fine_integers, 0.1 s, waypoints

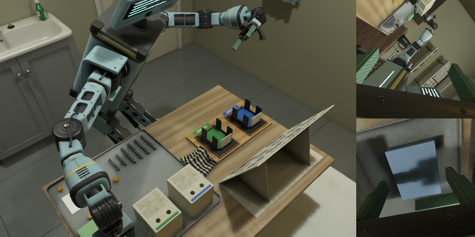R 310 -798 68, 0 0 -100, -55 -83 0, 90. L 557 202 255, -29 -94 -20, 49 -33 81, 110. Base. Camera 636 -1148 1029, -21 69 -69, 96 26 -4
30955,-79765,6801,-30058,9043,36,8969,55668,20188,25456,17985,2642,-6452,11000,0,0,0

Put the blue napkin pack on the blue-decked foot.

30955,-79765,3001,-30063,9038,13,8969,55717,20180,25393,17985,2642,-6453,11000,-12,-11,1
